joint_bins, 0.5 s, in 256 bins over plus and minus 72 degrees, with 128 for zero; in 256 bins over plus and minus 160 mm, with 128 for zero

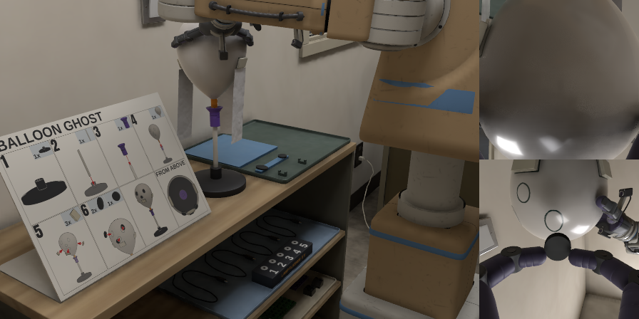R joints 74 56 -77 93 -11 31 -7, 521 -150 399, 35 93 -9, -92 36 13, 20, tips 0 -20 130, 0 16 130. L joints 95 23 -88 98 -40 -24 21, 549 -9 360, 63 -58 -51, 68 73 1, 126, tips 0 91 135, 0 -88 137. Torso joints 536. Base. Camera -241 1013 560, 53 -77 -36, -82 -57 0

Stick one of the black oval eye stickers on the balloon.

126 121 128 123 131 129 125 10 128 128 128 128 128 128 128 128 128 128 128 128 128 255 128 128 128 128 128 128 128 128 128 128
